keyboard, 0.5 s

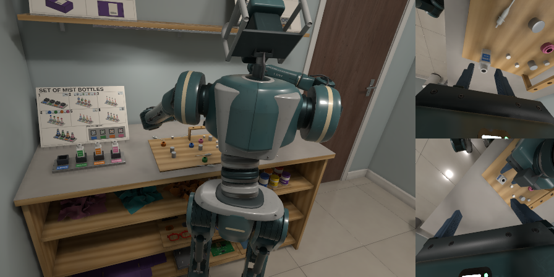R 229 407 1161, 0 100 0, -99 0 17, 110. L 126 551 1143, 30 94 17, -49 0 87, 47. Base. Camera 663, 3 44 90, 100 -8 0

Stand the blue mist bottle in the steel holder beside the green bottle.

L> d5 f16 w3 e1
